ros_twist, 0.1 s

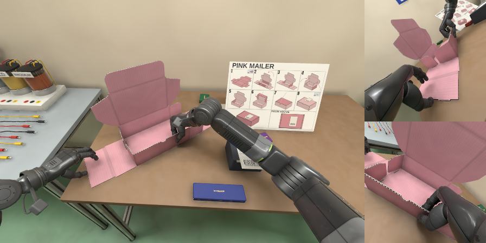R 515 30 46, -10 18 -98, 80 60 3, 0, tips 18 27 123, 21 39 121, 5 38 120, -10 43 56, -22 42 51. L 390 346 29, 42 -22 -88, -77 42 -47, 46, tips 14 -17 124, 24 -78 125, 6 -78 126, -10 -40 66, -21 -39 60. Base. Head 0 42. Camera 83 1 543, 72 0 -69, 0 -100 0

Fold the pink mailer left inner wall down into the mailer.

right_twist: {linear: {x: 0.000, y: 0.000, z: 0.000}, angular: {x: 0.00, y: 0.00, z: 0.00}}
right_gripper: {position: 0.000}
right_thumb: {thumb_x: 0.000, thumb_y: 0.000, thumb_z: 0.000}
right_index: {index_x: 0.000, index_y: 0.000, index_z: 0.000}
right_middle: {middle_x: 0.000, middle_y: 0.000, middle_z: 0.000}
right_ring: {ring_x: 0.000, ring_y: 0.000, ring_z: 0.000}
right_little: {little_x: 0.000, little_y: 0.000, little_z: 0.000}
left_twist: {linear: {x: 0.015, y: -0.022, z: -0.001}, angular: {x: 0.00, y: 0.00, z: 0.00}}
left_gripper: {position: 0.047}
left_thumb: {thumb_x: 0.000, thumb_y: 0.000, thumb_z: 0.000}
left_index: {index_x: 0.000, index_y: 0.000, index_z: 0.000}
left_middle: {middle_x: 0.000, middle_y: 0.000, middle_z: 0.000}
left_ring: {ring_x: 0.000, ring_y: 0.000, ring_z: 0.000}
left_little: {little_x: 0.000, little_y: 0.000, little_z: 0.000}
cmd_vel: {linear: {x: 0.000, y: 0.000}, angular: {z: 0.00}}
head: {pan: 0.00, tilt: 0.00}
